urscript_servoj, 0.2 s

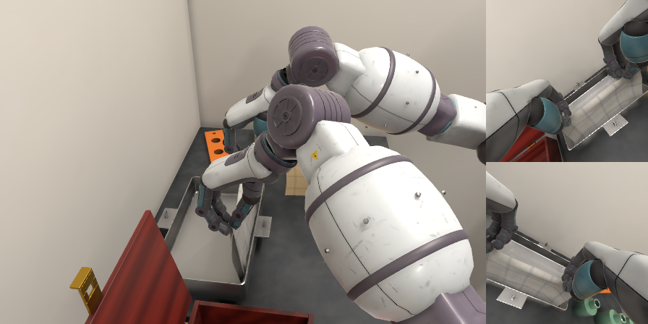R joints 47 17 -20 92 17 -83 18, 804 -177 143, -1 0 -100, 100 4 -1, 0, tips 22 59 150, 30 74 154, 5 70 153. L joints 55 15 -43 94 14 -88 44, 771 8 144, -1 0 -100, -100 -3 1, 0, tips 23 -63 150, 30 -81 153, 6 -75 153. Torso joints 540. Base. Camera 590 493 622, 27 -78 -57, -95 -30 -3
servoj([0.8214, 0.2992, -0.3467, 1.6087, 0.2905, -1.4565, 0.3132]) # right
rq_move(255) # right
set_thumb([0.022, 0.059, 0.150]) # right
set_index([0.030, 0.074, 0.154]) # right
set_middle([0.005, 0.070, 0.153]) # right
servoj([0.9566, 0.2676, -0.7488, 1.6331, 0.2437, -1.5315, 0.7667]) # left
rq_move(255) # left
set_thumb([0.023, -0.063, 0.150]) # left
set_index([0.030, -0.081, 0.153]) # left
set_middle([0.006, -0.075, 0.153]) # left
set_torso([0.540])
set_base([0.000, 0.000, 0.0000])

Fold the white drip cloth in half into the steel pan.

servoj([0.8172, 0.2812, -0.3581, 1.5208, 0.2714, -1.3655, 0.3027]) # right
set_thumb([0.024, 0.073, 0.144]) # right
set_index([0.029, 0.060, 0.149]) # right
set_middle([0.006, 0.067, 0.151]) # right
servoj([0.9403, 0.2600, -0.7537, 1.5524, 0.2246, -1.4386, 0.7567]) # left
rq_move(254) # left
set_thumb([0.024, -0.076, 0.144]) # left
set_index([0.029, -0.072, 0.151]) # left
set_middle([0.007, -0.070, 0.151]) # left
set_base([0.000, 0.000, 0.0003])
